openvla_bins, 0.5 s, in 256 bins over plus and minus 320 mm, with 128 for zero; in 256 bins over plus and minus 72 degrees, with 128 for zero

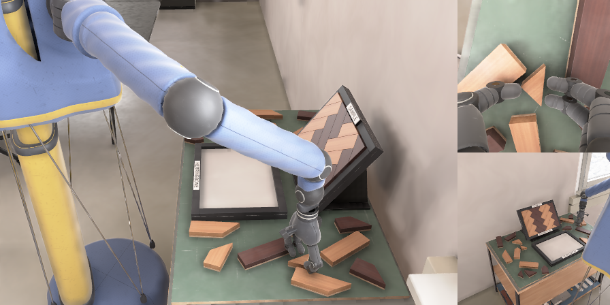R 221 325 1418, 1 83 56, -41 -51 76, 37, tips 0 -31 159, 15 29 160, -15 29 160. Base. Camera 1094, 0 -83 -55

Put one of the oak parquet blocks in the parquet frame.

128 129 128 128 128 128 36 128 133 128 128 123 128 128 124 128 128 128 128
